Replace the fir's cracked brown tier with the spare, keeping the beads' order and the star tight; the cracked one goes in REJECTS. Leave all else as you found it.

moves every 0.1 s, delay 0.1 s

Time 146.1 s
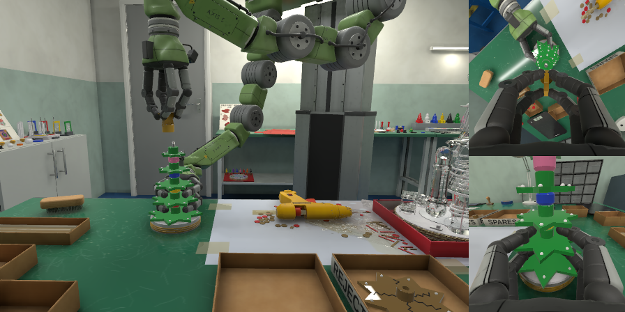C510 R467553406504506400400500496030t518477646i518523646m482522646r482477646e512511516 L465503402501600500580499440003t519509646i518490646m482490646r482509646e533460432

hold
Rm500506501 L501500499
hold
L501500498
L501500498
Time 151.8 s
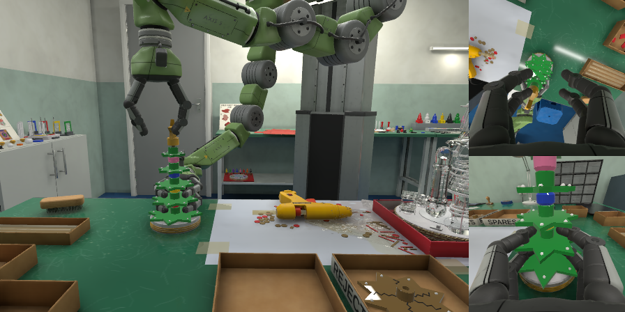C510 R467553406504506400400500496030t518477646i518523646m482523646r482477647e512511516 L461510392500600500405500469044t519530647i518470647m482467647r482530647e529453427

L482500551500509501500m500505500e494508526
Re498500498 L502501554500509501500m500502500e510521530
Rm500503501 L523501538500509501500m500500499
L536502516500509500500m500499500
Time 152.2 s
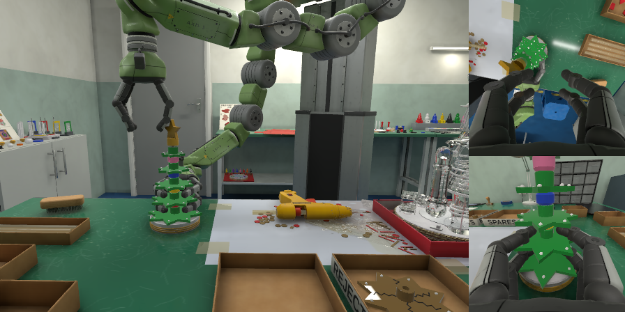C510 R467553406504506400400500496030t518477646i518523646m482523646r482477647e512511516 L453509409500600500402500482043t519530647i518472646m482471647r482530647e526454435

L536502487500509500500
L528502464501509499500i500496501
L508501452501509499500
L489500452500509499500i500497500
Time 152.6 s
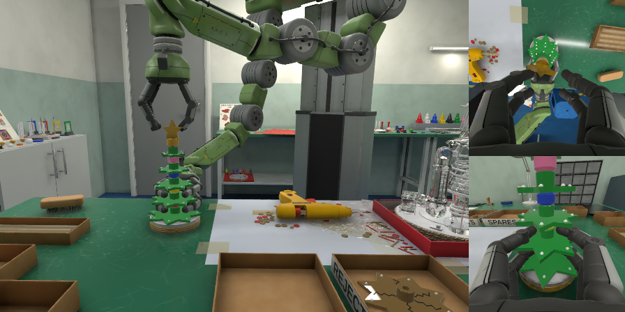C510 R467553406503506400400500497030t518477646i518523646m482524647r482478647e512511516 L466510408499600500400499495043t519530647i518471647m482470647r482530647e536460436

Rm500501500 L472500471500509500500i500500499
Rr500497500 L464500495500510500500
Rm500501501 L469499525499510501500i500501500e478492509
L482499545499509501500m500504499e494510523
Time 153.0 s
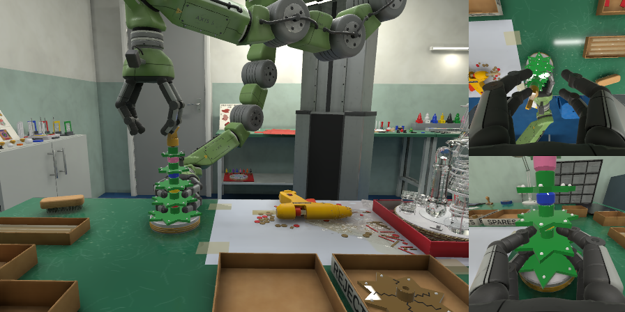C510 R467553406503506400400500497030t518477646i518523646m482523646r482477647e512511516 L457510396501600501400501509045t519530647i518469646m482467647r482530647e526450428

L504501554500509501500m500505499
L523500549500509501500
L537501526500509500500m500500501
Rr500499500 L540501501501509499500m500499500
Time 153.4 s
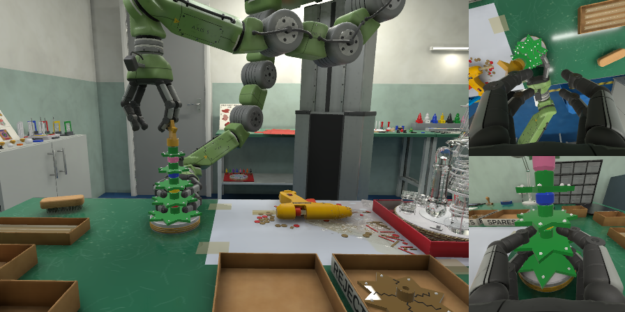C510 R467553406503506400400500497030t518477646i518523646m482523647r482476647e512511516 L456510415499600500403499522043t519530647i518471646m482471646r482530647e529458438

Rm500502500 L529502474501509499500m500499500
L512502457501509499500i500496501
L490501453500509499500
L472500461500509500500i500497500
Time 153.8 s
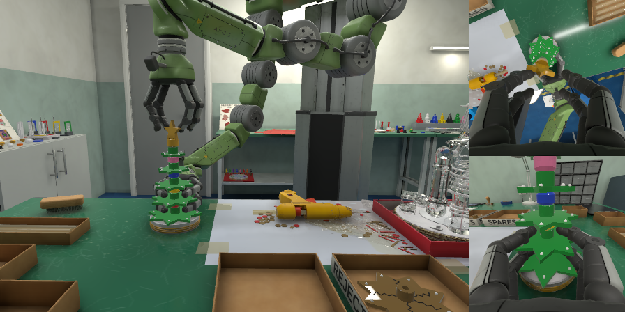C510 R467553406503506400400500497030t518477646i518523646m482524647r482477646e512511516 L467510408500600500406500535043t519530647i518471647m482470647r482530647e537461436

Rm500501500r500498501 L464500486500509501500i500500499
L466499510499509501500i500501500
L481499535499509501500i500501500
L500499549500509501500m500505500
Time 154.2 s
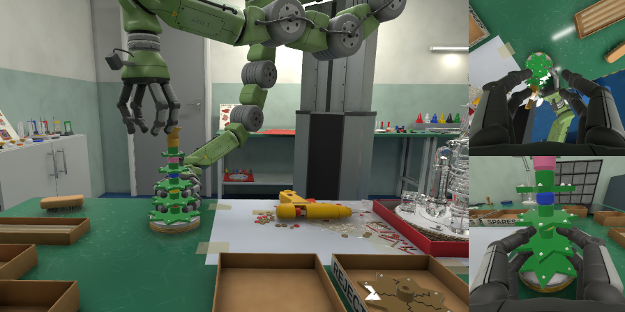C510 R467553405503506400400500497030t518477646i518523646m482523646r482477647e512511516 L454510401501600501412500547045t519530647i518469646m482466647r482530647e525451430

L524501548500509501500
L541501536500509500500m500502500
L545501511500509500500m500499500
L537501488501509499500m500499500
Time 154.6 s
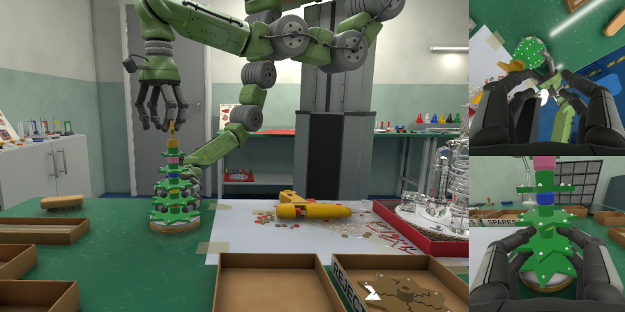C510 R467553406504506400400500496030t518477646i518523646m482523646r482477647e512511516 L460510418499600499419500558043t519530647i518471646m482471647r482530647e534459441

L516502467501509499500
L496502458501508499500i500496501
Rm500500501 L490501470500505499500
L495499488
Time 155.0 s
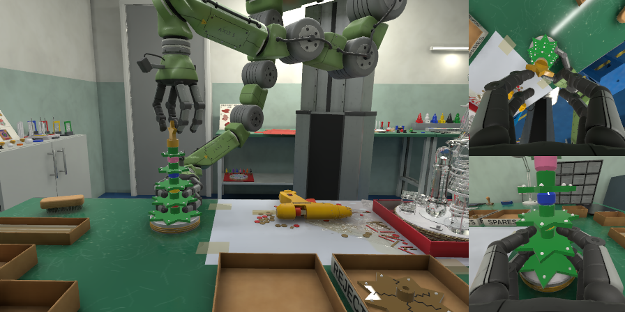C510 R467553406504506400400500496030t518477646i518523646m482524647r482478647e512511516 L468510408500600500427499568043t519530647i518471646m482470647r482530647e538460437

hold
Rm500501500r500499500 Li500501500
hold
Rr500499500
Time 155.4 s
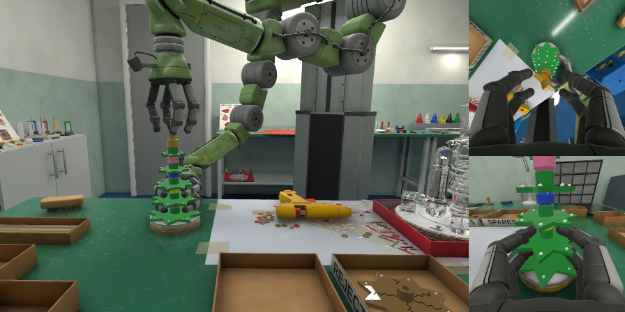C510 R467553406503506400400500497030t518477646i518523646m482523647r482477647e512511516 L467510406500600500428500570045t519530647i518469647m482470647r482530647e537458435

L500500499500498500500
L500499499500493500500
L501498499500484500500
L501496499500474500500
